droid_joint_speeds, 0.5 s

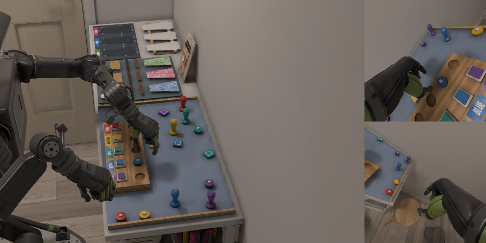R joints 105 99 -70 135 -93 89 -137, 326 -380 1029, 1 0 -100, 99 -13 1, 27, tips 15 18 125, 15 76 126, 7 44 74, -10 40 66, -22 39 60. L joints 71 19 -72 103 47 -80 50, 489 -40 876, 0 -1 -100, -88 48 0, 26, tips 15 -19 124, 15 -75 126, 6 -44 72, -10 -40 63, -22 -40 57. Torso joints 334. Base. Camera 368 -1354 2046, 14 77 -62, 98 -17 1

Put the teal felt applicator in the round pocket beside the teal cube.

[0.00, 0.01, -0.01, 0.00, 0.00, -0.01, 0.00, 0.73, 0.000, 0.000, 0.000, 0.000, 0.000, 0.000, 0.000, 0.000, 0.000, 0.000, 0.000, 0.000, 0.000, 0.000, 0.000, 0.08, 0.09, 0.11, -0.59, 0.16, 0.24, -0.42, 0.73, 0.000, 0.000, 0.000, 0.000, 0.000, 0.000, 0.000, 0.000, 0.002, 0.000, 0.000, 0.004, -0.001, 0.002, 0.004, 0.002, 0.000, 0.000, 0.000]
